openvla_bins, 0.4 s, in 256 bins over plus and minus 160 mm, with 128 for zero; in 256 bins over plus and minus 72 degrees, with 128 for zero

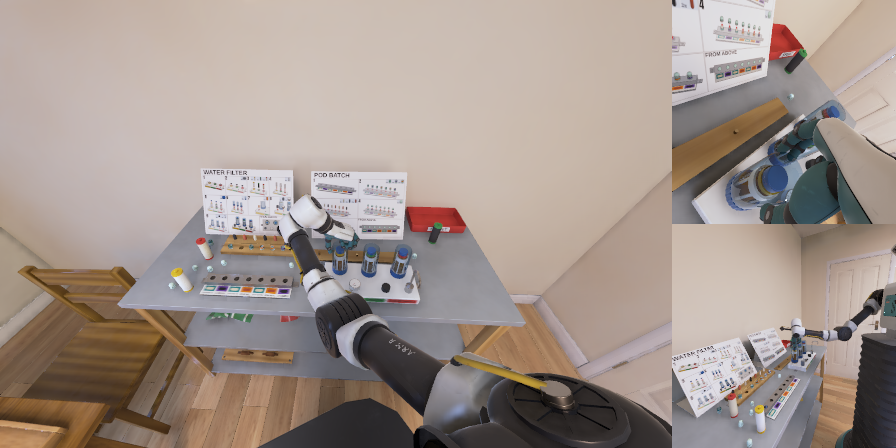R 15 82 779, 0 77 64, 94 -21 25, 58, tips 15 10 125, 24 84 126, 6 83 125, -10 41 66, -22 39 59. Base. Head -22 40. Camera 723, 0 -76 -64

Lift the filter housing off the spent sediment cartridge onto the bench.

127 128 129 128 112 114 125 128 132 128 127 126 128 128 127 128 128 128 128 128 128 128 128 128 128 128 128
